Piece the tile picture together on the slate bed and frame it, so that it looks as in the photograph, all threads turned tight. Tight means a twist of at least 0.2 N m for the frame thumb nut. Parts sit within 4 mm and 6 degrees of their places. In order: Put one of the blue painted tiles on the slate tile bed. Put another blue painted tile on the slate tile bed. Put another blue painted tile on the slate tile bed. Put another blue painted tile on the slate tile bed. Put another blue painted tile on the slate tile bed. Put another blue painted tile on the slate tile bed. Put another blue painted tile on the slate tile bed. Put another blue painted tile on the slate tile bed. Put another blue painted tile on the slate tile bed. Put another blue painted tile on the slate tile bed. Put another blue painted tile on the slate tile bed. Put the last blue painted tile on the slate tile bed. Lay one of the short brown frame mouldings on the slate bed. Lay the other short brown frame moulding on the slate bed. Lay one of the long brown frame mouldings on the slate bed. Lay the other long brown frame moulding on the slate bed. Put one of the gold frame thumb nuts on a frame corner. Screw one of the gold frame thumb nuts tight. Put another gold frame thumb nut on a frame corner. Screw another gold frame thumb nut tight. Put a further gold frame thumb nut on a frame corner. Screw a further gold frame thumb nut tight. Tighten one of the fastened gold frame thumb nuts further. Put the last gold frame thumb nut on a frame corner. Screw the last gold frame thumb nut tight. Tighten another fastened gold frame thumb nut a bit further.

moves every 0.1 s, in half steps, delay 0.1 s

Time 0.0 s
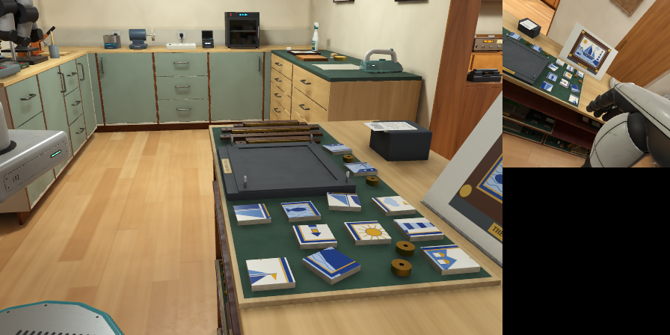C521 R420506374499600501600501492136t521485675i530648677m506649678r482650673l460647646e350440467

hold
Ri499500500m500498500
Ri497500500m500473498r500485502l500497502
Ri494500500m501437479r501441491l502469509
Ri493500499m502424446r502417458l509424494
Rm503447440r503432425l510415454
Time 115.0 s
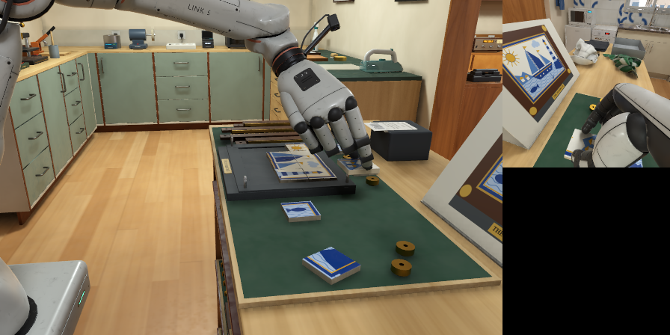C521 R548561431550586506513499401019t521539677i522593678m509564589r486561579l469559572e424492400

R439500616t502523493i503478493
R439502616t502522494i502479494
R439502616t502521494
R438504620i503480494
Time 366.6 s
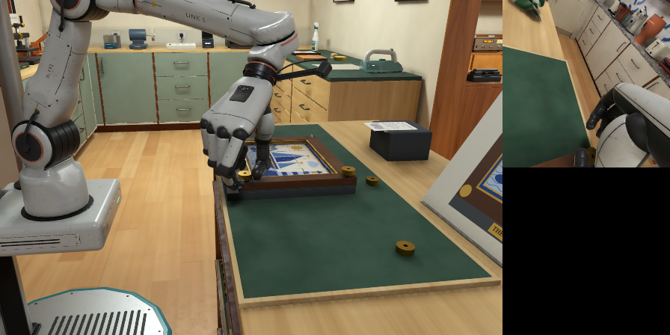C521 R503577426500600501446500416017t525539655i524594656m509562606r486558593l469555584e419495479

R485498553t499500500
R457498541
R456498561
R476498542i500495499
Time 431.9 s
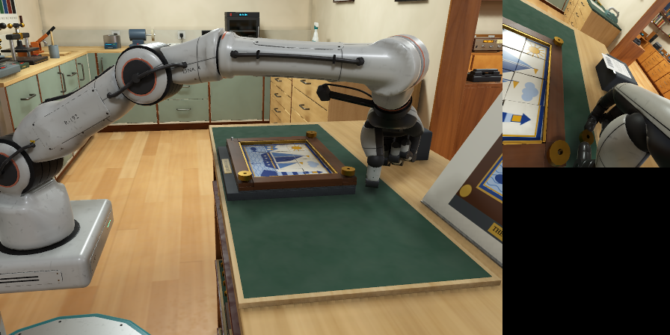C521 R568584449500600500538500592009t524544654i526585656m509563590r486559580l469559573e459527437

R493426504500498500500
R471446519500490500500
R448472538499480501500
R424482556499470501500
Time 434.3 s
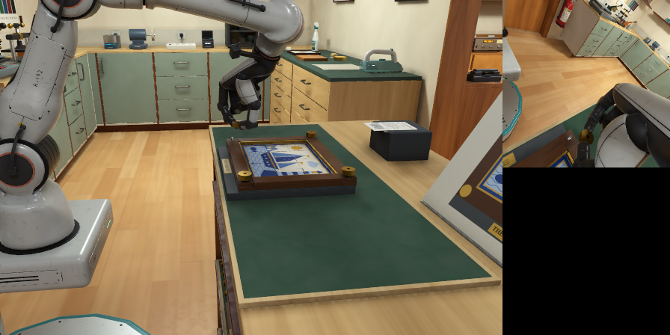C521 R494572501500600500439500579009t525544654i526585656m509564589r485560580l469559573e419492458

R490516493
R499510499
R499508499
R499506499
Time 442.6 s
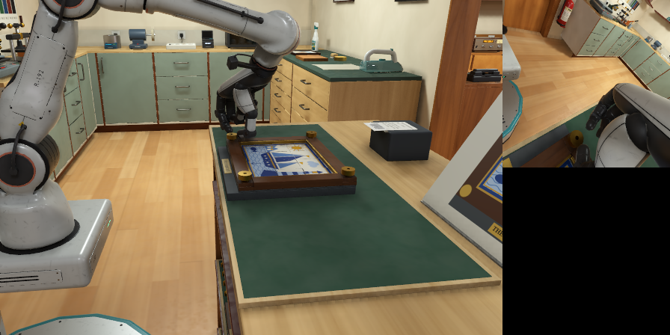C521 R492577503500600499439501579018t521538655i524593656m509562605r486557594l470556585e419492459

R431498483
R474498464t504508498
R535498439t502508498
R557502464t500502500
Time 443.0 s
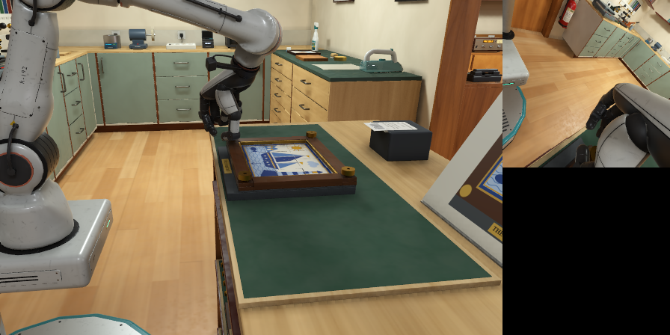C521 R487576494501600501439500579015t525541654i524593656m509562605r486557594l470556585e412489456

R552502514t499499500
R557500525
R569500511i499496500
R514502503i500491498
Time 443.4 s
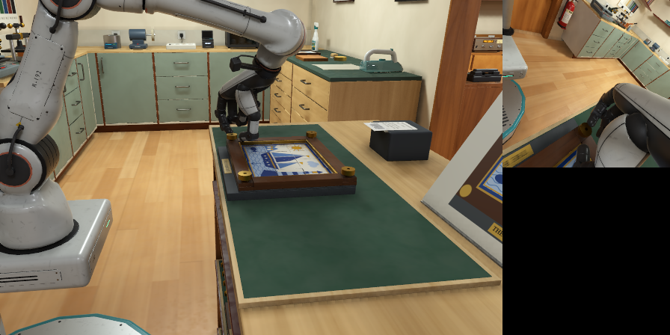C521 R499576497499600500439499579019t524540654i523599658m509562605r486557594l470556585e424494458

R447500509i501492498
R440494510i500495499
hold
Ri500500499
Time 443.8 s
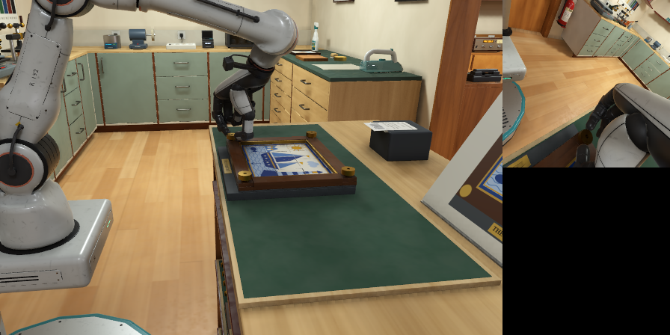C521 R492576498500600500439500579015t524540654i525591656m509562605r486557594l470556585e417491458

Ri500502500
R496500493i500502500
R487500469
R483500453
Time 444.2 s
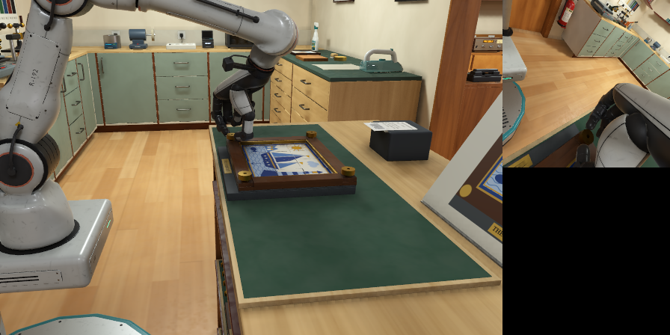C521 R491577496500600500439500579016t524540654i525593656m509562605r486557594l470556585e416491457

R502500479
R529500519
R556500527
R576500519
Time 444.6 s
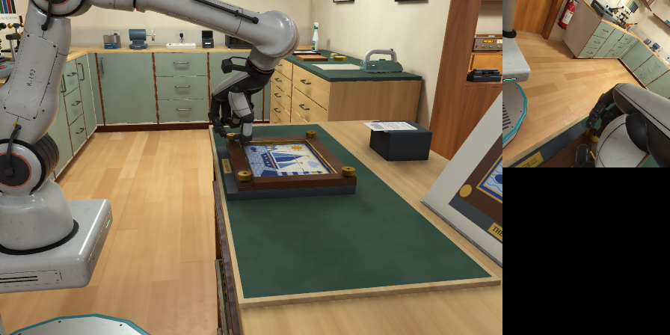C521 R493576495500600501439499579019t524540654i525599658m509562605r486557594l470556585e417491456

R526506533i500491498
R465502559i500492498
R440496533i500499500
R445494483
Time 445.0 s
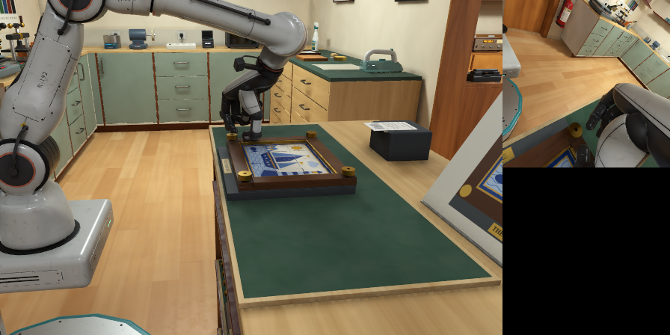C521 R493577504500600499439500579016t524540654i524592656m509562605r486557594l470556585e419492459

R438496473i500501500
R432500484t504504500
R475500466t504508499
R534498440t502507498
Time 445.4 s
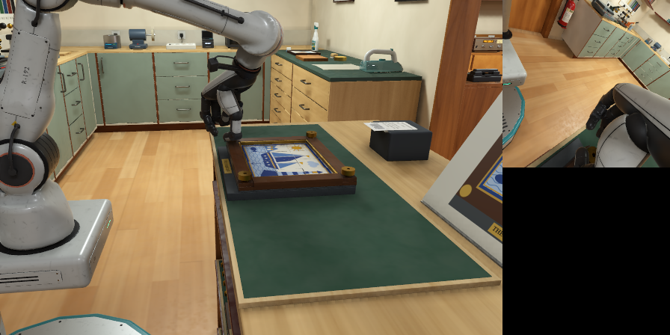C521 R484577497501600500439500579017t525539655i524593656m509562605r486557594l470556585e409489456

R556500469t500501499
R551500515t499499500
R557500525
R571502510
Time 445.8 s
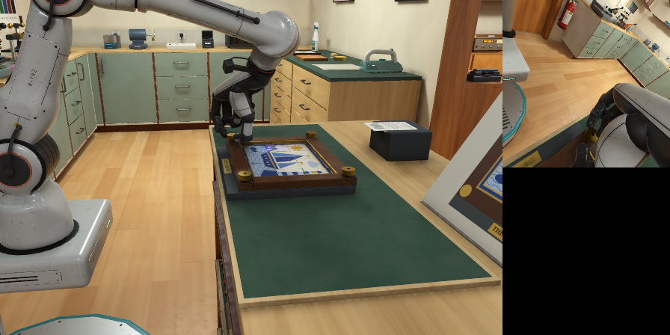C521 R493576496499600501439499579018t525540654i524599657m509562605r486557594l470556585e417491457

R514502503i500491498
R447498509i501492498
R440492510i500495499
hold
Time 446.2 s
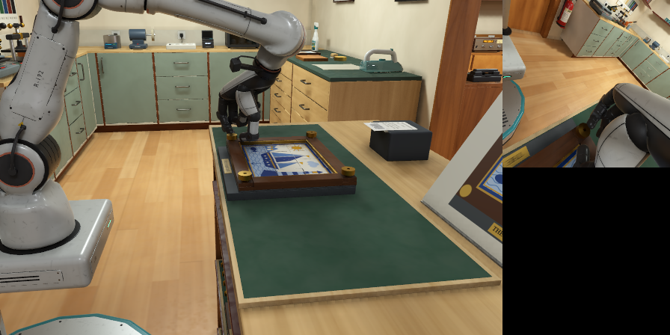C521 R493577498499600500439500580016t524540654i524593656m509562605r486557594l470556585e420492458

Ri500499500
Ri500502500
R497500500
R497504500i500502500
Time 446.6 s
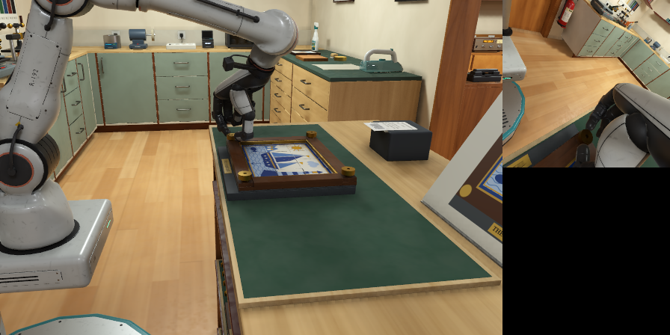C521 R492576498500600500439500579015t524540654i525592656m509562605r486557594l470556585e417491458

R500506500
R500504500
hold
Rt500503500i500498500
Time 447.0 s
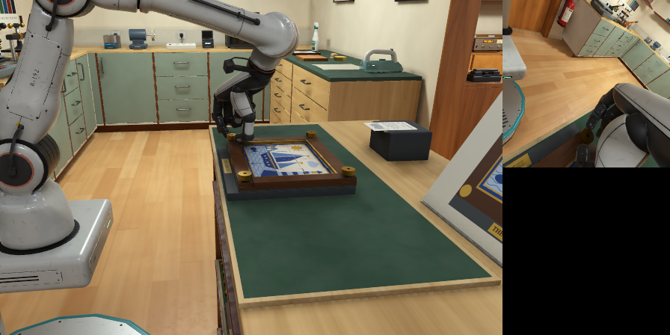C521 R492578499500600500439500579016t524540654i525594656m509562605r486557594l470556585e417491458

Rt500505500i500496500
Rt500505500i500496500
Ri500495500
Rt500497500i500495500
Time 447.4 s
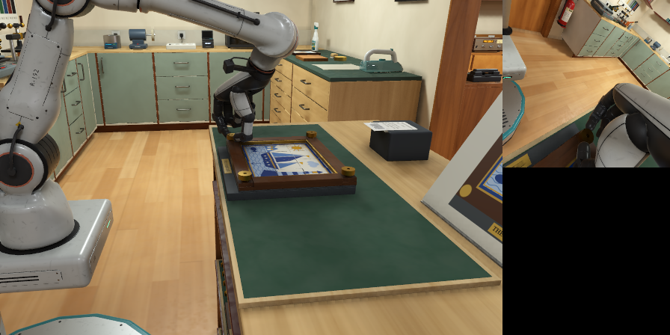C521 R492578499500600500439500579010t524545655i525590657m509562605r486557594l470556585e417491458

Rt500500499i500498499
Rt501507497i501492496m500500497r500500496l500500497
Rt502514494i503487493m500500495l501500496
Rt502514494i503485493r500500496
Rt502515494i503484493m500500495r500500496l501501496
Rm500500496r500500496
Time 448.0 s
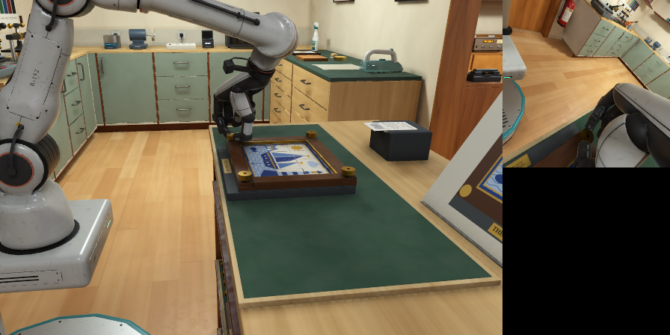C521 R492578499500600500439500579007t525546653i526587656m509562601r486557590l470556581e417491458

Rm500500496r500501496l501501497
Rm500500496r500501496l500501497
R499498496500504500500m500500496r500501496l500501497
R499498496500528500500m500500496r499501496l500501497
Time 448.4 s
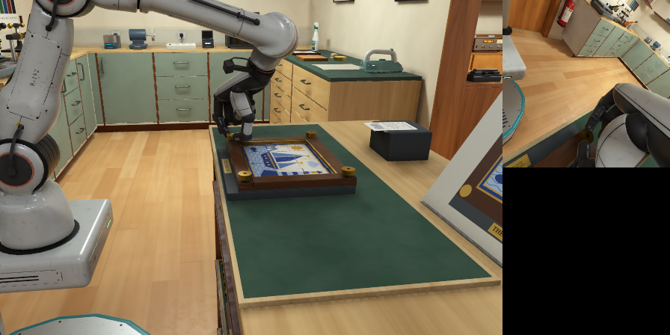C521 R492578499500600500439500579007t525546654i525587656m509562595r486558585l470557577e417491458

R499498496500552500500m500501496r499501497l500501497
R500498494501564499500
R500496494501568499500m500502498r500502498
R499496493500570497500
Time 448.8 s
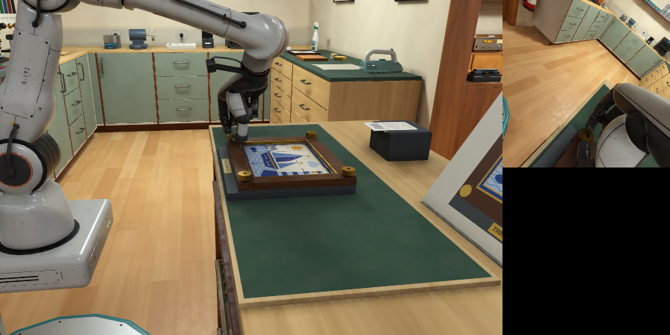C521 R492578498499600500468500595007t524546653i525587656m509563590r486559581l469559573e410489455

R497496494502568496500
R497496494502566496500
R499496496502562496500
R499496496502558496500
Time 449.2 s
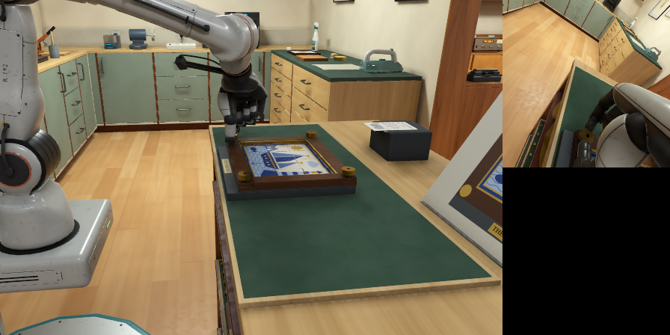C521 R492578498498600500524501597008t524546653i525587656m509564589r486560580l469559573e390485453

R497496494500554497500
R499496496500550497500
R499496496500548497500
R497496497500542497500
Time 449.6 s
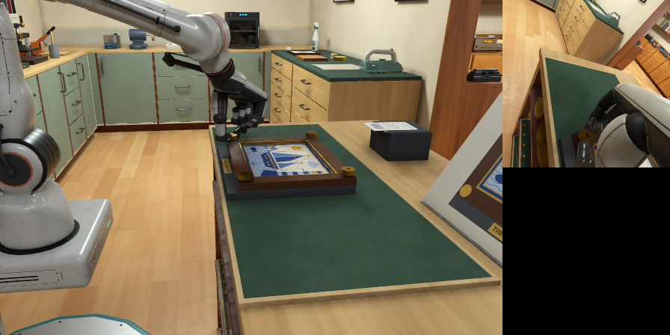C521 R492578498498600500556501583008t525546654i525587656m509564589r486560580l469559573e381485451

R497496497500538497500
R497496497500536497500
R497496497499534499500
R497496497499530499500
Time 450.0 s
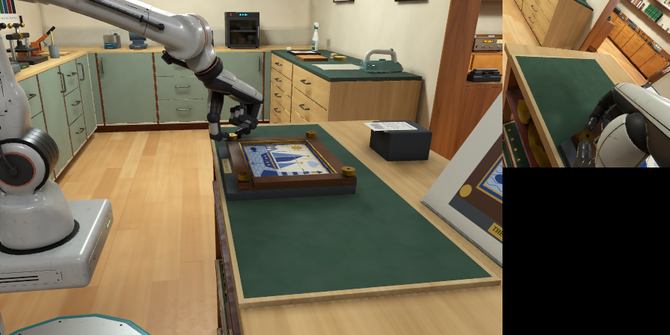C521 R492578497499600500578501562008t525546654i525587656m509564589r486560580l469559573e373486449

R497496497501530499500
R497496497501530499500
R497496497499528499500
R499496499499526499500
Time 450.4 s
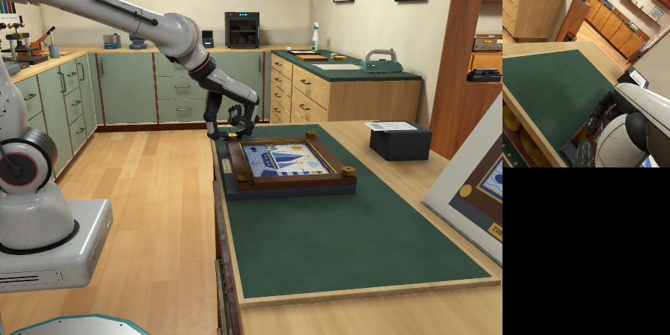C521 R491578497499600501591500540008t525546654i525587656m509564589r486560580l469559573e369487447

R497496497500528500500
R496496498500530500500
R496496498500530500500
R496496498500532500500
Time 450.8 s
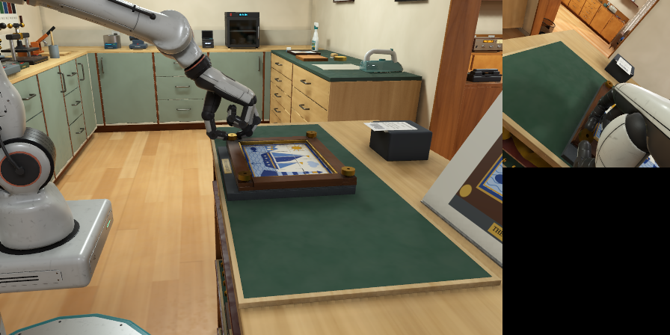C521 R491578497499600500598500520008t524546654i525587656m509564589r486560580l469559573e369487445

R496496498500534500500
R496498498499540501500
R496498498499544501500
R496498498499552499500
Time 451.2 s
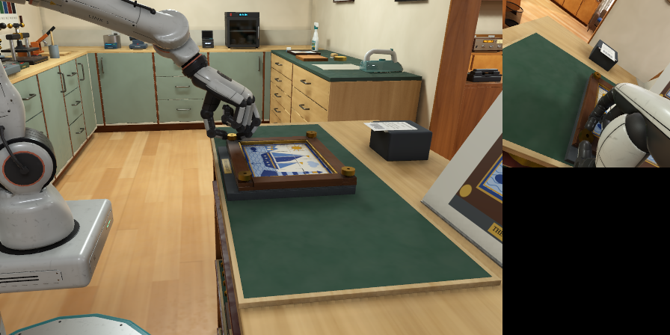C521 R491578497499600501600501496008t523547654i526587656m509564589r486560580l469559573e371487444

R496498498499560499500
R496498498499564501500
R494498500500568503500
R496500501500570503500
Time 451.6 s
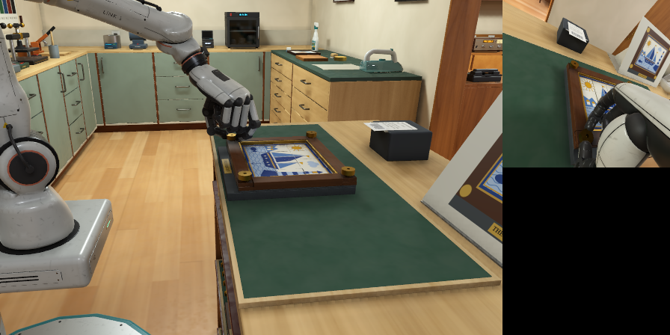C521 R491578497501600501586500449008t522546654i526587656m509564589r486560580l469559573e382485449

R497500503499568501500
R500500506497566503500
R500500506498560504500t507515494r499501499l500501500
R503500506498536504500
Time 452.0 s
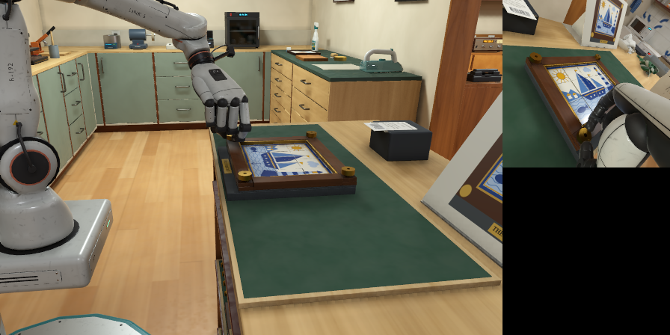C521 R490578497501600501555500416007t520547653i525586656m509564589r486560580l469559573e391485457

hold
hold
hold
R504500504501520501500t508514494
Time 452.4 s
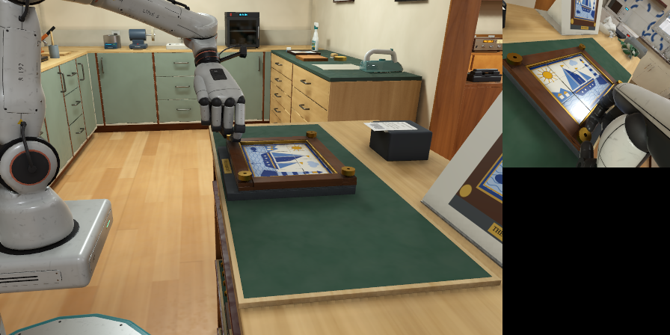C521 R490578497500600500540500409006t520548653i526586656m509564589r485561580l469560572e395486461

R504500504501542501500
R506500506499550501500
R504500504499546501500
R507500504500528503500t506513494
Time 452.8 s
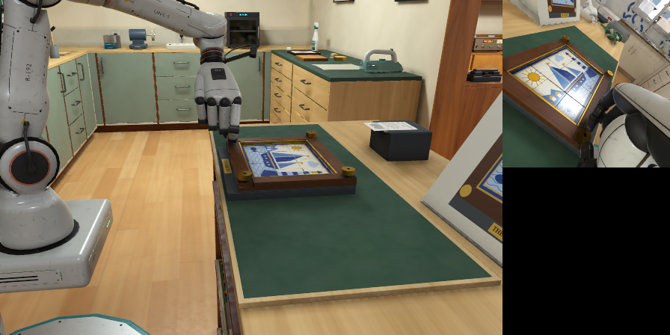C521 R489578497501600500512500401004t520549653i526585655m509564589r485561580l469560572e403488467

hold
hold
hold
Rt504506498i501493497
Rt500499500i500499500
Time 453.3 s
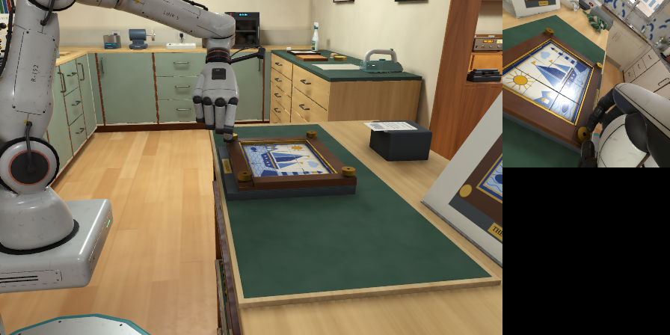C521 R489578498501600500503500400003t519550652i526585655m509564589r485561580l469560572e404489468

Ri500501500
Rt501498500i500501500
Rt502498500i500501500
Rt502498500i500501499
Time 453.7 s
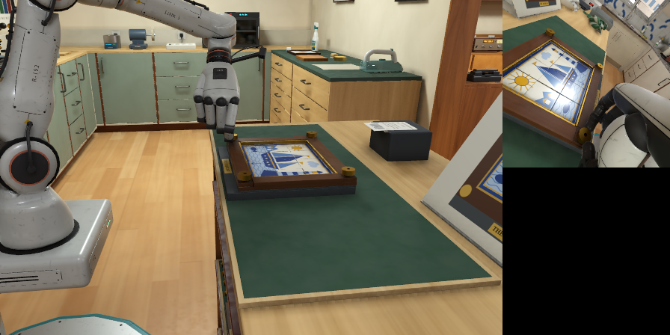C521 R489578498500600500503500400007t517547653i525588656m509564589r485561580l469560572e405489468

Rt503491501i499508500m500499506r500500504l501497503
Rt505489502i499509500m500499508r500499506l500498504
Rm500500508r501495507l501497508
Rt502498501m500500508r500498507l501499505
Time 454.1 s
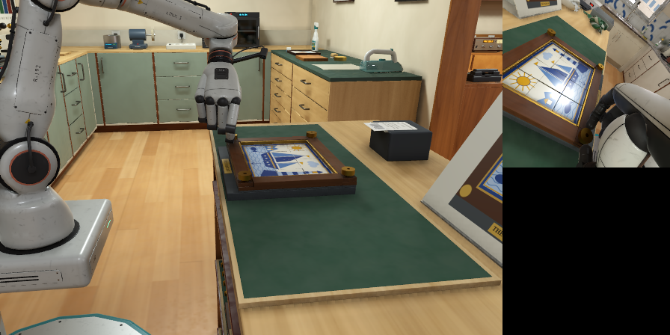C521 R490578498500600500504500400021t522537654i524596656m509563596r486560584l469557576e405489468

Rt501501500i500501501m500499507r500501505
Rm500499506r500501505l500500502
Rr500500503l500500502
Rl500500502
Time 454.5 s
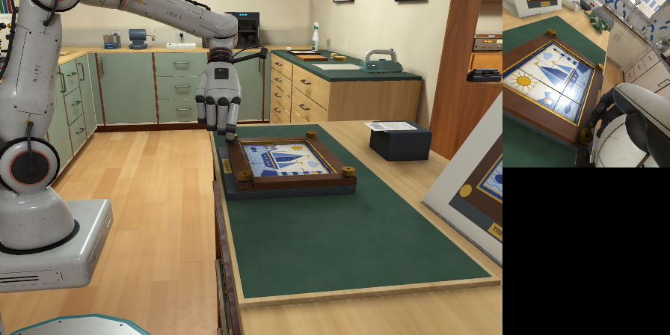C521 R490578498500600500504500400022t524537655i524597656m509562604r486559591l469556581e405489468

Rr500499502l501500502
Ri499500501
Rl501499502
R500498497500492500500
R503498497500478500500
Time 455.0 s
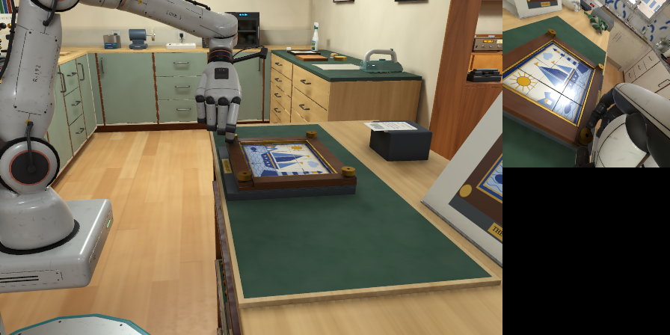C521 R490578498500600500505500400021t524537655i524597656m509562605r486557594l470556584e405489468

R503498497500476500500
R499500496500486500500
R497500497501496499500
hold
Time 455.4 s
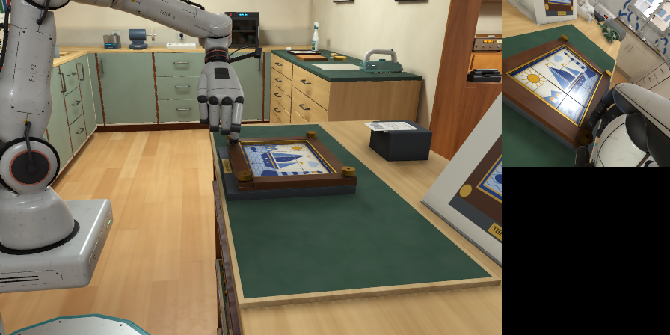C521 R490577498500600500518500402021t524537655i524597657m509562605r486557594l470555585e402488466

hold
Ri500499500
Rt501505500i501495500
hold
Ri501495500
Ri500495500
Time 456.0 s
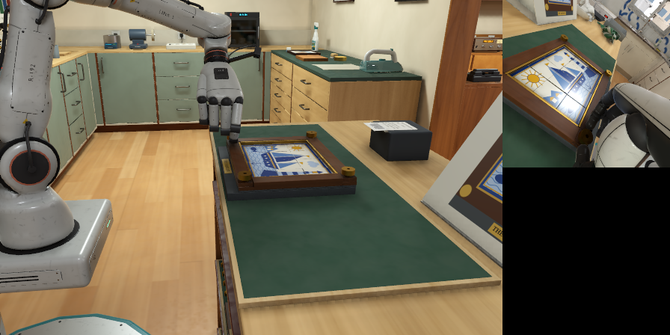C521 R490578498500600500518500402016t524540655i525593657m509562605r486557594l470555585e402488466

Rt500501500i500495500
Rt500502500i501495500
Rt500503500i500499500
Rt499500500
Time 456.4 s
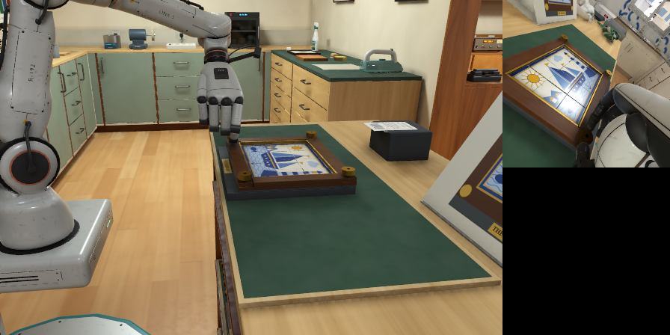C521 R490578498500600500517500402011t524543655i525588657m509562605r486557594l470555584e402488466

Rt500505498i501494497m500500499r500500498l500500499
Rt501511495i502487494m500499495r500500496l501500496
Rt502516493i503483492r500500496l501501496
Rm500500495r500500496l501501496
R500498500500508500500t502516494i503484493m500500495r500500496l501501496
R500498500500522500500r500500496
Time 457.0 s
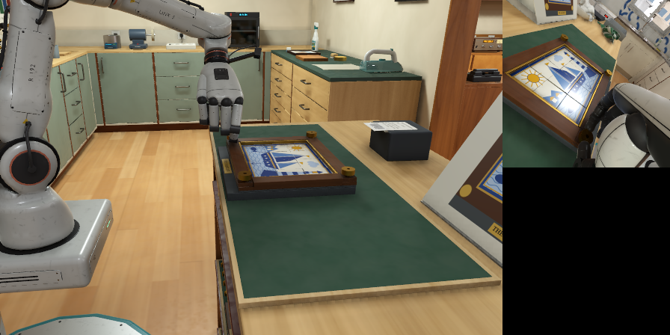C521 R490578498500600500518500402007t524545654i525586656m509561600r486557590l470556580e402488466

R500498500500534500500m500500496r500501496l500501497
R500500500500538500500m500500496r500501496l500501497
R500500500500538500500
R503500500501536501500m500501496r499501496l500501497
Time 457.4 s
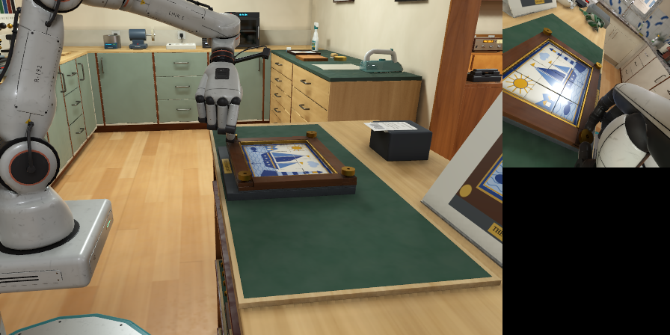C521 R490578498500600500492500400007t521545654i525586656m509561593r486558584l470558575e409490470

R503498500501528501500
hold
R501500499500504500500t507515493i503484492m500502498r500502499l500501499
hold
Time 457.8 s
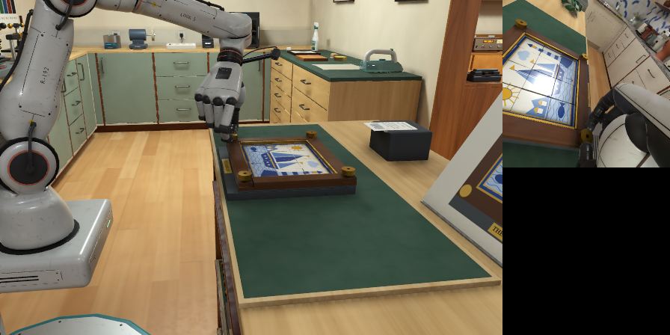C521 R490578498500600500477500403007t520546654i525586656m509563590r486558581l469559573e412492472

hold
Rt504508497i501492496m500499500
Rt499500500i500499500m500499501r500499500
Rt500499500i500501500
Rt501498500i500501500
Rt501498500i500502500
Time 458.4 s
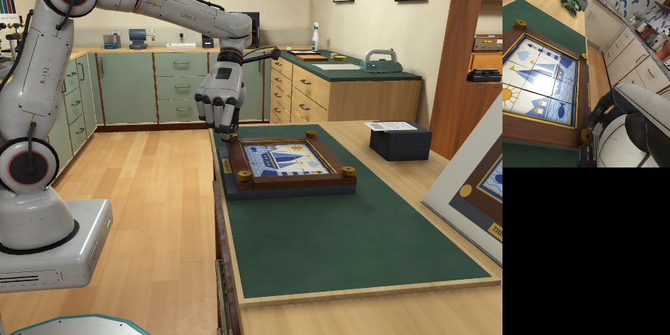C521 R491578498500600500477500403010t519544654i526588656m509563589r486559580l469559572e412492472

Rt500498500i499502500
Rt501493500i499509500m500499506r500499505l500500503
Rt502494500i498510500m500498510l501497507
Rt503496501i498509501m500498510l500498504
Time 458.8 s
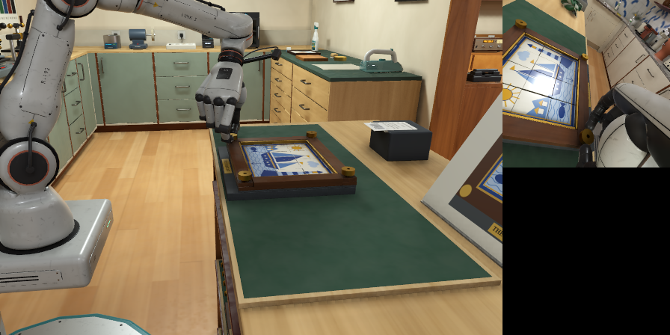C521 R491578498500600500476500403015t520541654i525591656m509563591r486558581l469559573e412492472

Ri498505501m500500508r500499507l501498506
Rm500501506l501499506
Rr500500506
Rr500500503
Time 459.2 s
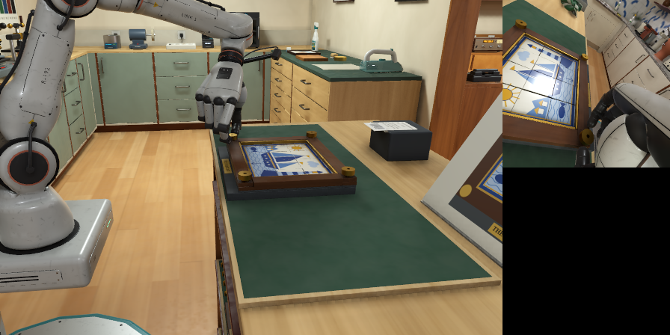C521 R491578498500600500476500403023t523536655i524599656m509562604r486557591l470556583e412492472

Ri499501501r500500502l500500501
Ri499500501
R500494497
R500486497
R500474497i500499501
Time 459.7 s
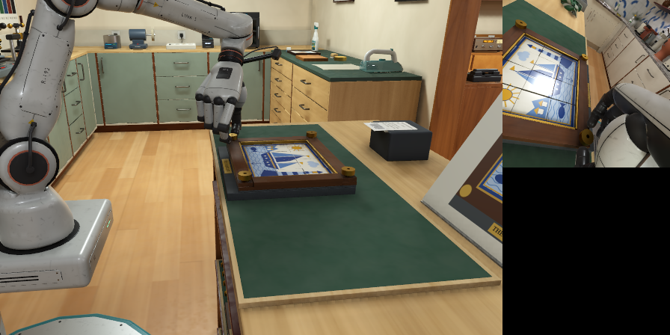C521 R491577498500600500476500403023t523536655i523599657m509562605r486557593l469556584e412492472

R497460497i500498500
R499462490500488500500
R502474476500468500500
R505484462500448500500
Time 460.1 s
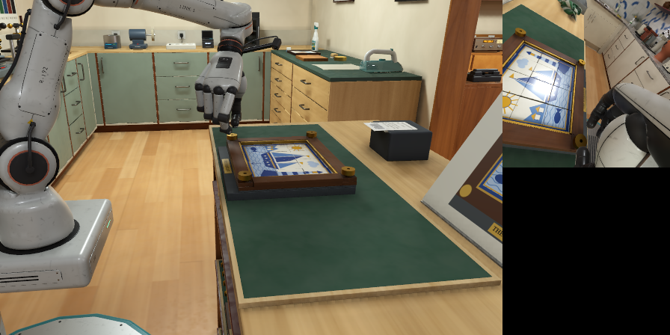C521 R491570497500600500483500401022t523536655i524597657m509562605r486557593l469556584e408490469

R505488456499438499500
R505488453499436499500
R504488452500434497500
R505490451500434497500
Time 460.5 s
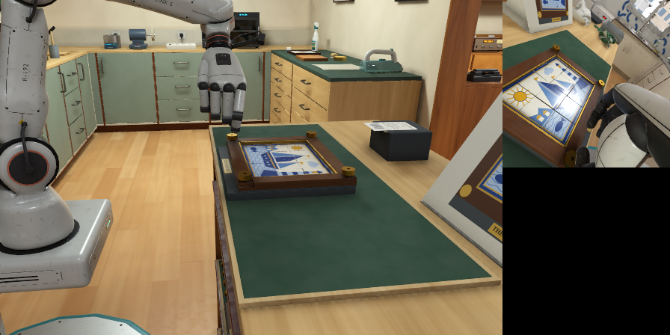C521 R492568489499600500523500403022t523536655i524597657m509562605r486557593l469556584e397486461

R505492451500434497500
R507494452500434497500
R505494453500434497500
R505496456499438496500
